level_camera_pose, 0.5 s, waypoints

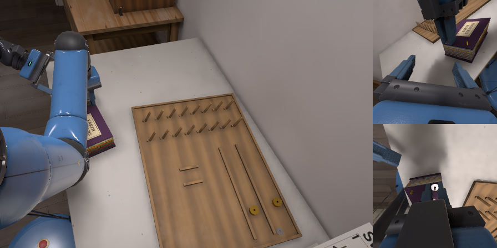R -238 685 549, -1 100 2, 85 0 52, 18. L -323 675 624, 91 37 -18, -36 50 -79, 94. Base. Camera 758, 9 81 58, 99 -11 0
R440671387499600502585500552018 L419669406591537482464550421094 B500500500

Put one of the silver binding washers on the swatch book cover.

R441672387499600502585500552000 L419669406591538481463550421094
